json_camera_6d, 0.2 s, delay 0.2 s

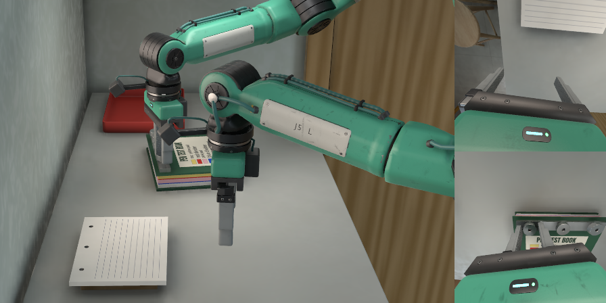R -129 4 1530, -3 92 39, -38 -37 85, 35. L 0 102 1163, -2 92 39, 4 -39 92, 110. Base. Camera 668, 3 -92 -39
{"right": {"position": [-0.129, 0.004, 1.530], "rotation": [-0.926, 0.123, -0.356, -0.376, -0.372, 0.849], "gripper": 0.035}, "left": {"position": [0.000, 0.102, 1.163], "rotation": [-0.999, -0.039, 0.031, 0.044, -0.390, 0.920], "gripper": 0.110}, "base": [0.000, 0.000, 0.000]}

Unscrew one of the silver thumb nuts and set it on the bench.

{"right": {"position": [-0.129, 0.004, 1.530], "rotation": [-0.836, -0.233, 0.496, 0.548, -0.316, 0.775], "gripper": 0.035}, "left": {"position": [0.000, 0.102, 1.163], "rotation": [-0.999, -0.040, 0.030, 0.044, -0.389, 0.920], "gripper": 0.110}, "base": [0.000, 0.000, 0.000]}
